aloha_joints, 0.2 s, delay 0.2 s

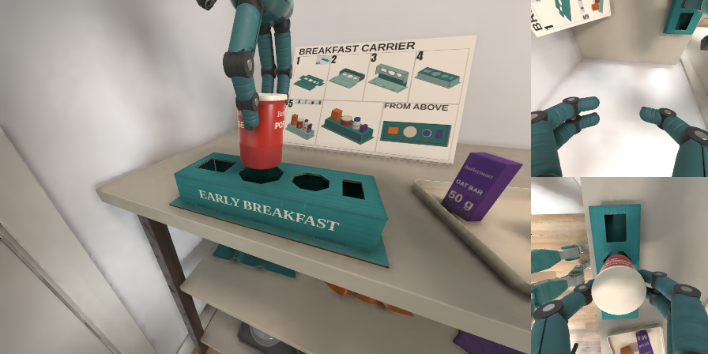R joints 125 24 -82 90 104 -83 92, 408 113 139, 2 1 -100, 100 -1 2, 50, tips 0 -36 145, 12 32 146, -12 31 146. L joints 156 41 -113 60 -74 109 -149, 567 192 436, 21 53 -82, -98 12 -18, 49, tips 0 34 131, 12 -32 132, -12 -33 132. Torso joints 428. Base. Head 20 28. Camera 188 31 170, 83 30 -47, 34 -94 0
[2.727, 0.722, -1.975, 1.055, -1.295, 1.901, -2.606, 0.39, 0.000, 0.034, 0.131, 0.012, -0.032, 0.132, -0.012, -0.033, 0.132, 2.175, 0.420, -1.434, 1.564, 1.813, -1.442, 1.603, 0.40, 0.000, -0.036, 0.145, 0.012, 0.032, 0.146, -0.012, 0.031, 0.146, 0.428, 0.000, 0.000, 0.000, 0.343, 0.491]

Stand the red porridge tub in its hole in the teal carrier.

[2.727, 0.722, -1.975, 1.055, -1.295, 1.901, -2.606, 0.40, 0.000, 0.034, 0.131, 0.012, -0.033, 0.132, -0.012, -0.033, 0.132, 2.147, 0.410, -1.452, 1.572, 1.782, -1.417, 1.612, 0.28, 0.000, -0.012, 0.139, 0.012, 0.011, 0.141, -0.012, 0.013, 0.142, 0.428, 0.000, 0.000, 0.000, 0.346, 0.491]
